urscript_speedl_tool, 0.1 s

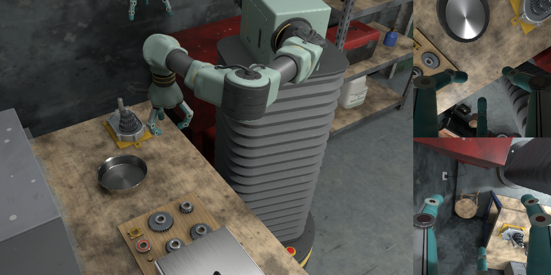R -207 625 1450, 0 100 0, 26 0 -97, 142, tips 0 -82 147, 71 41 147, -71 41 147. L -104 726 894, 0 100 0, -42 0 91, 64, tips 0 48 147, 31 -18 138, -31 -18 138. Base. Camera 1812, 1 65 76, 100 -1 0

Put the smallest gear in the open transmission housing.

speedl(in_tool([0.000, 0.000, 0.000, 0.00, 0.00, 0.00]), a=5) # right
rq_move(0) # right
set_thumb([0.000, 0.000, 0.000]) # right
set_index([0.000, 0.000, 0.000]) # right
set_middle([0.000, 0.000, 0.000]) # right
speedl(in_tool([0.019, -0.190, 0.135, 0.03, 0.02, -0.13]), a=5) # left
rq_move(174) # left
set_thumb([0.000, -0.042, -0.051]) # left
set_index([0.000, 0.000, 0.000]) # left
set_middle([0.000, 0.000, 0.000]) # left
set_base([0.000, 0.000, 0.00])
